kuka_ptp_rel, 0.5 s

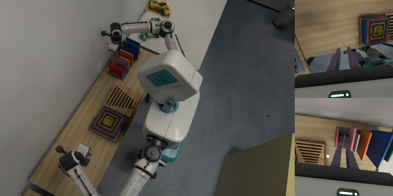R joints 113 48 -108 85 105 -90 37, 513 -308 1050, 0 0 -100, -5 -100 0, 16. L joints 90 85 -67 115 111 -104 35, 345 365 1088, 0 -21 -98, 0 -98 21, 24. Torso joints 399. Base. Camera 94 427 2172, 9 -43 -90, -91 -39 10

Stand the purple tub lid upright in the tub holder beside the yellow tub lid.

R: PTP_REL {A1 -6.77, A2 0.67, A3 -0.96, A4 1.46, A5 -4.07, A6 6.73, A7 0.35}
